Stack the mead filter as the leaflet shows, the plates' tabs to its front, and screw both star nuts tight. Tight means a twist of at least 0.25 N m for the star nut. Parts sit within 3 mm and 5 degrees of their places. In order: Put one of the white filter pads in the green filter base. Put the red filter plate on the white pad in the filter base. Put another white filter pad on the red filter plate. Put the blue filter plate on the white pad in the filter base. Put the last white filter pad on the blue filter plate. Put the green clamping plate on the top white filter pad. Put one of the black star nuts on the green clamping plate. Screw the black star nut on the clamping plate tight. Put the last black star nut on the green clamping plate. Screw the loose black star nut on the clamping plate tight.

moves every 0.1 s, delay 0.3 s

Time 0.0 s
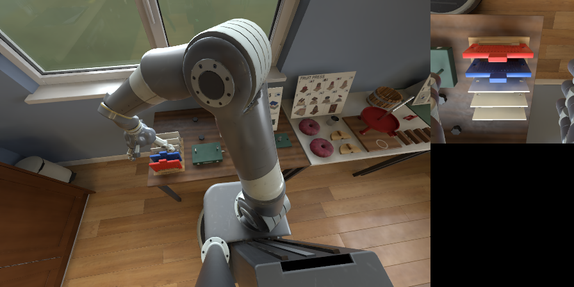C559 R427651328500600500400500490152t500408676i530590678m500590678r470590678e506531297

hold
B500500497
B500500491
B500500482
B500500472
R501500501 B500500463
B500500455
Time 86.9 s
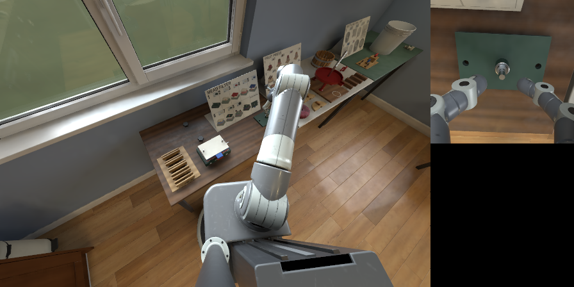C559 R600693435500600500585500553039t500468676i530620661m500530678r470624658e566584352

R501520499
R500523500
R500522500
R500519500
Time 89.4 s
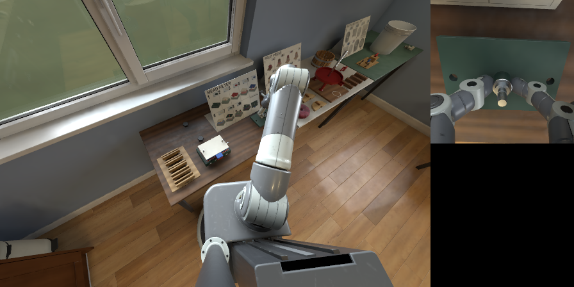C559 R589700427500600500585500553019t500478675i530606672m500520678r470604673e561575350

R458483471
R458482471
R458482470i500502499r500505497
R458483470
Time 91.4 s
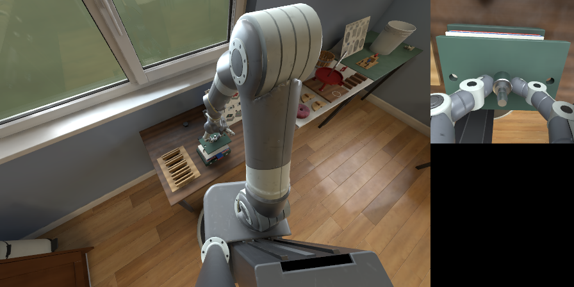C559 R500676361500600500585500553019t500478675i530608671m500520678r470608670e521529303

hold
hold
R501500500
R501502499500501500500
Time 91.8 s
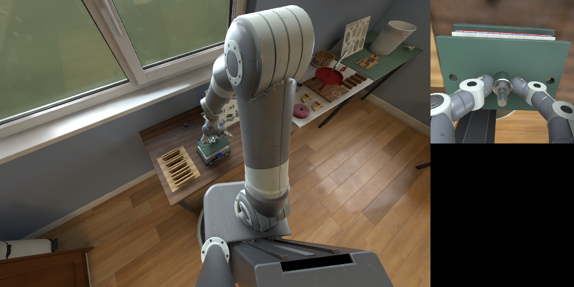C559 R499679359500600500585500553019t500478675i530608671m500520678r470608670e520530304

R501504499
R501506499
R501506499
R500506500
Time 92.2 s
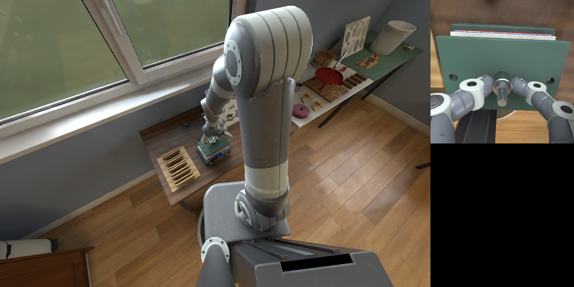C559 R499680359500600500585500552019t500478675i530608671m500520678r470608670e520530305

R500506500
R500506500
R500505500
R500505499
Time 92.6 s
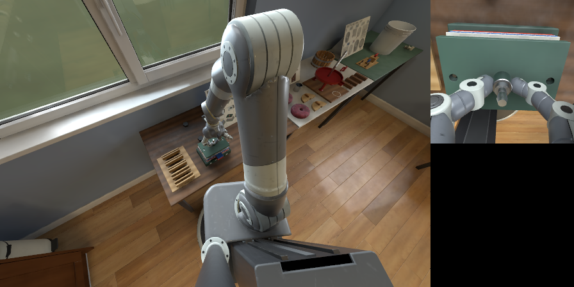C559 R499684359500600500585500552019t500478675i530608671m500520678r470608670e518532307

R500504500
R500502500
hold
hold
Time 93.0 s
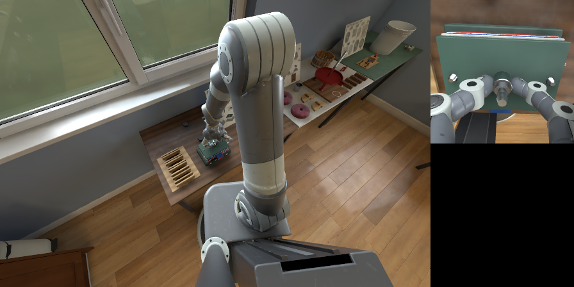C559 R499687359500600500585500552019t500478675i530608671m500520678r470608670e517534310

hold
R500500500t500513495m500479491
Rt500500501m500499500
Rt500498500m500501500
Rt500497500m500502500
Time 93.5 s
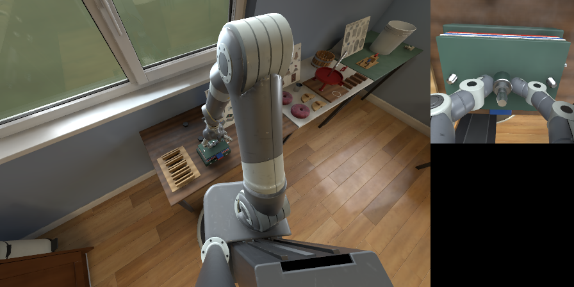C559 R499688359500600500585500552019t500478675i530608671m500520678r470608670e517534311

Rt500497499m500503499
Rt500492500i500505497m500508500r500505497
Rt500483500i500508494m500516500r500507495
Rt500483500i500511491m500513500
Rt500485500i500508494r500512491
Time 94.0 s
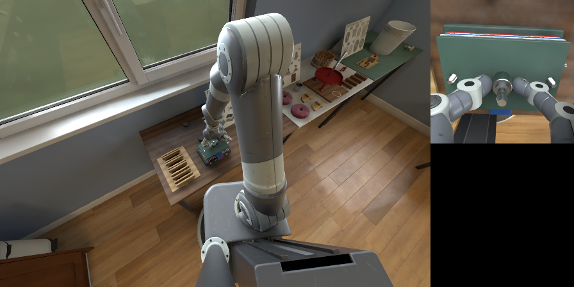C559 R499688359500600500585500552026t500474675i530608671m500523678r470608670e517534311

Rt500495500i500508494m500504500
R500497500t500501500m500501500r500509492
R500492500i500505496r500505496
R500484499t500503500i500505495r500505496
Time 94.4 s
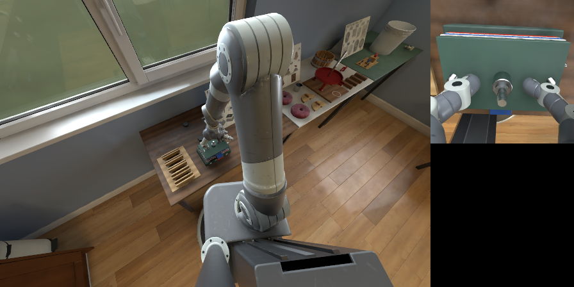C559 R499688359500600500585500552056t500458676i530614666m500537678r470617664e517534311

R501476499i500505495r500505496
R501475500i500505496
R500481500
R500489501
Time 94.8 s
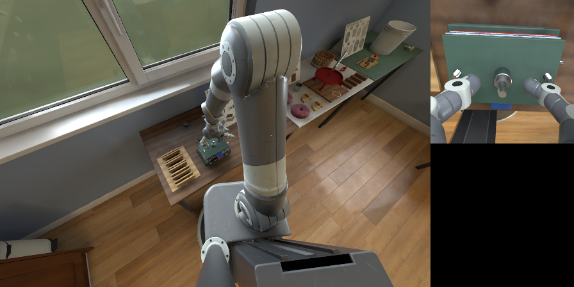C559 R499682359500600500585500552055t500460676i530620661m500537678r470623659e518532308

Ri500504496
R500499500i500503497
Ri500503497
Ri500504496
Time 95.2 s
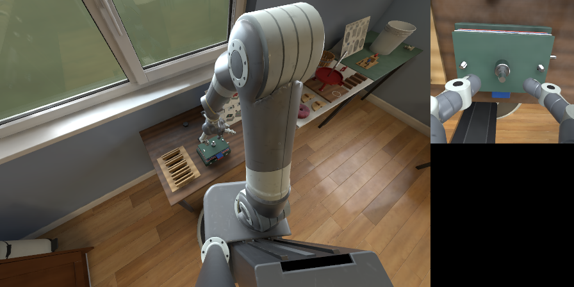C559 R499675359500600500585500552054t500460676i530622659m500537678r470625657e521529301

R500501501500498500500
R498501503500493500500
R496502506500485500500i500503497
R493504509500476500500
R491505512500468500500
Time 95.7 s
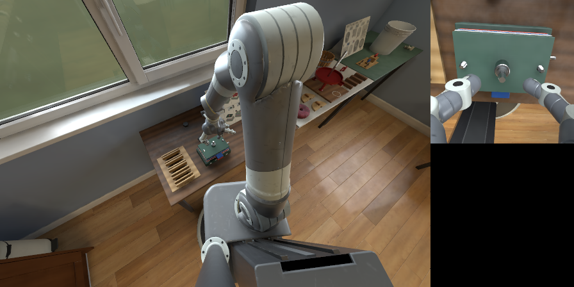C559 R499675359500600500584500555054t500460676i530622660m500537678r470625657e521529302

R489505516500461500500
R488506517500457500500i500503497
R488506517500456500500
R487506517500456501500
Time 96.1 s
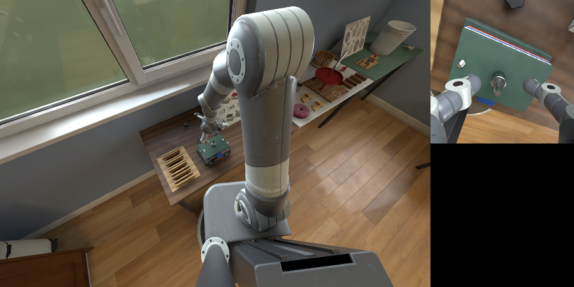C559 R495677364500600500554500584054t500460676i530621660m500537678r470625657e521531306

R487506517500456501500i500503497
R488506517500457500500e508512520
R488506516501457500500
R489508515501456501500i500503497
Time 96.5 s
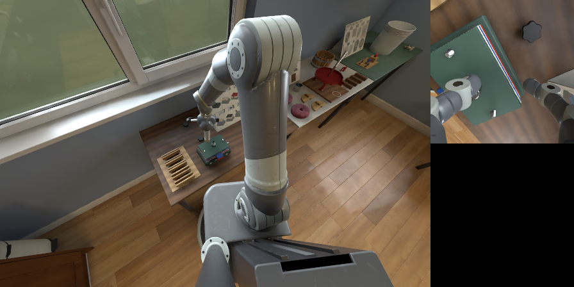C559 R490680372500600499488501599054t500460676i530620661m500537678r470625657e522535315

R489509513500456501500
R490511510500457500500i500503497
R490513508500456500500i500507494
R490513506500456500500
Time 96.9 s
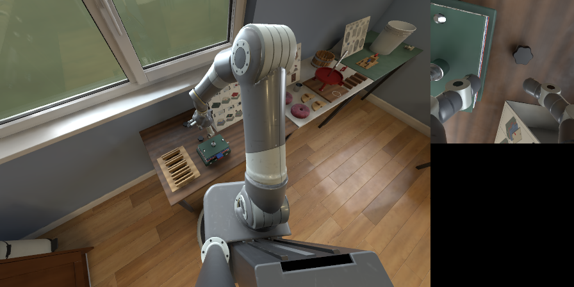C559 R484683379500600500428500569054t500460676i530618663m500537678r470625657e525541324

R491514506501457500500
R492515504501458501500
R492515504500459501500
R494516504500465500500
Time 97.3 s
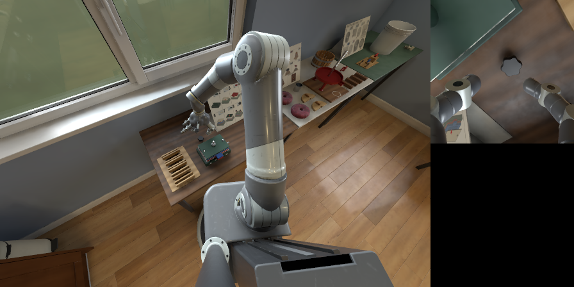C559 R480689382501600499400501508054t500460676i530623659m500537678r470625657e527548332

R495516503501473500500
R497513502501481500500
R499510500500489500500
R500506500500495500500
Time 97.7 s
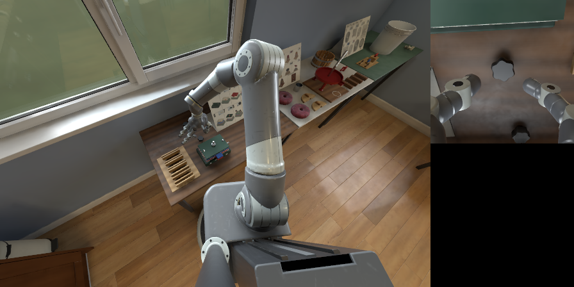C559 R477696384500600499413500451054t500460676i530625657m500537678r470625657e529555339

R500502500
hold
hold
hold
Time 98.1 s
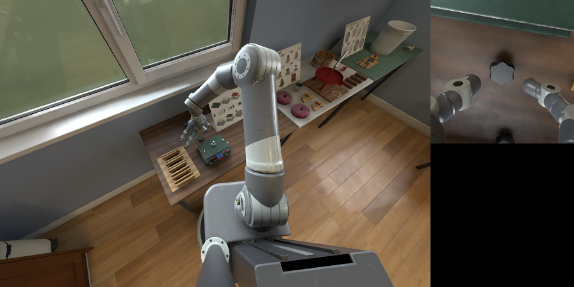C559 R476699384500600500421500438054t500460676i530625657m500537678r470625657e529558342

R500506500
R500513500
R500518500
R500519500
R500515500
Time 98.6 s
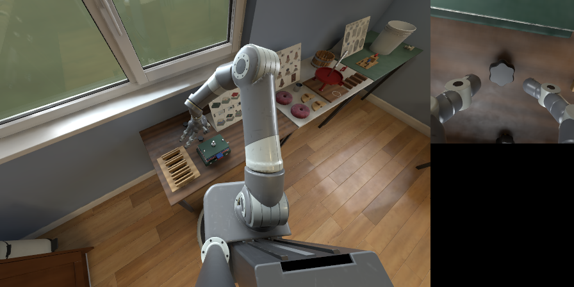C559 R476701384500600500421500439054t500460676i530625657m500537678r470625657e529559342

R500510500
R500505500
hold
hold
